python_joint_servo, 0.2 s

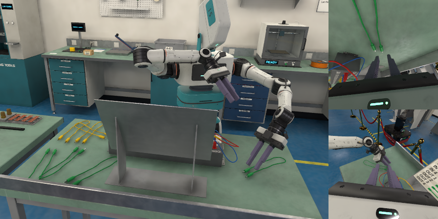R joints 118 35 -91 125 -109 68 72, 477 -8 298, 68 37 -64, 48 -88 0, 30. L joints 83 22 -92 56 -64 48 134, 666 23 60, 26 -62 -74, 92 38 0, 30. Torso joints 358. Base. Camera 1521 -591 725, -89 22 -39, 23 97 3
right.servo_j([2.063, 0.612, -1.587, 2.188, -1.910, 1.183, 1.250])
right.gripper.move(0.030)
left.servo_j([1.440, 0.376, -1.610, 0.976, -1.113, 0.839, 2.341])
left.gripper.move(0.030)
torso.move(0.358)
base.move(0.000, 0.000, 0.000)

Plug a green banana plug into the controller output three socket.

left.servo_j([1.423, 0.367, -1.608, 0.958, -1.111, 0.832, 2.322])
